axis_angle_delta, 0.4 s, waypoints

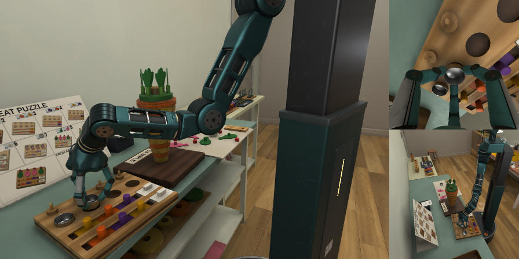R 284 453 816, 4 9 -99, -95 -32 -7, 38, tips 0 -26 152, 24 14 152, -24 14 152. Base. Camera -342 604 1185, 72 -62 -30, -66 -75 -3

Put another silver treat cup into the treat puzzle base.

position: -0.1 0.0 -0.9; rotation: -0.93 0.37 0.01 4.5; gripper: 2.3; thumb: 0.0 1.2 -0.5; index: -1.5 -0.8 -0.6; middle: 1.5 -0.8 -0.6
base: 0.0 0.0 0.0
